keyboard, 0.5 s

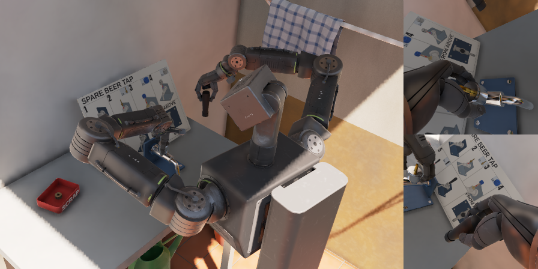R 75 909 1426, 0 100 0, -97 0 23, 20, tips 13 22 104, 21 56 105, 4 55 105, -9 36 47, -19 35 43. L -66 1013 1269, -1 100 -2, -4 -2 -100, 42, tips 13 -11 105, 20 -66 105, 6 -66 105, -8 -34 49, -18 -34 44. Base. Camera 1130, 4 60 80, 100 -6 0

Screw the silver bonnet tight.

R> x15 L> a1 f1 q59 x2 ring 0 0 4 little 0 0 1
